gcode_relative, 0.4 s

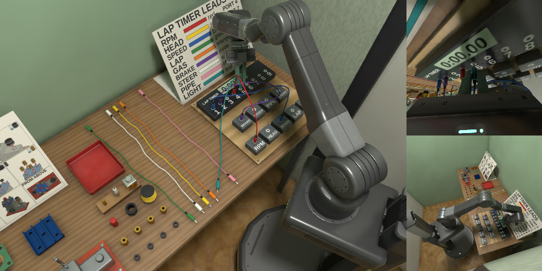R 505 -320 75, -35 50 -79, -82 -57 0, 11. Base. Camera 235 557 1042, 24 -50 -83, -89 -45 1

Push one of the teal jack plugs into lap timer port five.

G91 G1 X0.1 Y0.3 Z-10.3 A0.0 B0.0 C0.0 S0.0
